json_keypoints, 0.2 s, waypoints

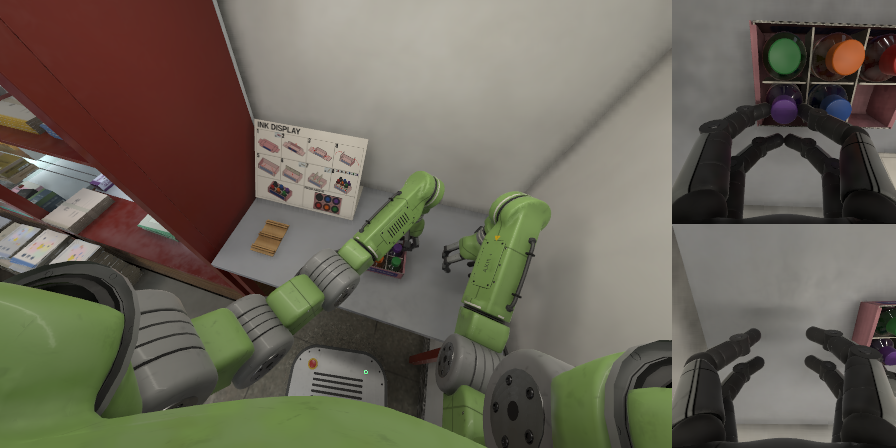R 415 -313 109, 0 0 -100, 13 99 0, 48, tips 18 -32 146, 18 32 146, -18 32 147, -18 -32 146. L 502 -149 64, 0 1 -100, 13 99 1, 25, tips 19 20 147, 18 -21 147, -18 -7 142, -18 8 142. Base. Camera 104 8 717, 56 8 -82, 13 -99 0
{"right": {"points": [415.7, -313.7, 229.3, 410.8, -346.6, 109.1, 419.7, -279.6, 109.4], "thumb": [18.2, -31.9, 146.2], "index": [18.4, 31.7, 146.4], "middle": [-18.4, 32.1, 146.7], "ring": [-18.4, -31.8, 146.5]}, "left": {"points": [502.0, -150.0, 184.3, 504.7, -126.7, 64.4, 498.7, -171.8, 64.2], "thumb": [18.6, 20.4, 146.6], "index": [18.4, -21.0, 146.7], "middle": [-18.4, -7.2, 142.3], "ring": [-18.4, 7.9, 142.2]}, "base": [0.0, 0.0, 0.000]}

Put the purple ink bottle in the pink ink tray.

{"right": {"points": [415.6, -313.9, 229.3, 410.7, -346.8, 109.1, 419.7, -279.7, 109.5], "thumb": [18.2, -32.0, 146.2], "index": [18.4, 31.8, 146.3], "middle": [-18.4, 32.2, 146.6], "ring": [-18.4, -31.6, 146.4]}, "left": {"points": [501.8, -149.7, 184.0, 504.8, -124.3, 64.2, 498.2, -173.7, 63.9], "thumb": [18.6, 23.6, 146.6], "index": [18.4, -23.7, 146.7], "middle": [-18.4, -10.8, 142.3], "ring": [-18.4, 11.6, 142.2]}, "base": [0.0, -0.1, 0.000]}
